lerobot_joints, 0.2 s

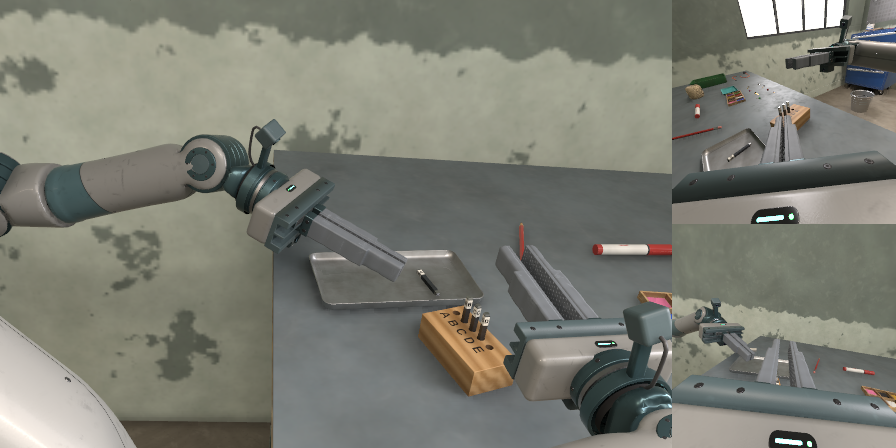R joints 33 43 6 56 -56 87 -81, 692 -481 161, 50 87 5, 87 -50 0, 17. L joints 39 -10 -46 78 43 -39 160, 669 -336 86, 41 -88 -26, -91 -42 0, 3. Torso joints 651. Camera 144 -770 493, 62 63 -47, 75 -66 10
{"right_j1.pos": 33.4, "right_j2.pos": 43.1, "right_j3.pos": 6.1, "right_j4.pos": 55.9, "right_j5.pos": -56.3, "right_j6.pos": 86.7, "right_j7.pos": -81.0, "right_grip.pos": 13, "left_j1.pos": 39.4, "left_j2.pos": -10.3, "left_j3.pos": -46.2, "left_j4.pos": 78.4, "left_j5.pos": 43.4, "left_j6.pos": -38.9, "left_j7.pos": 160.5, "left_grip.pos": 3, "t1.pos": 650.6}

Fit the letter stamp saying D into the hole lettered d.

{"done": true}
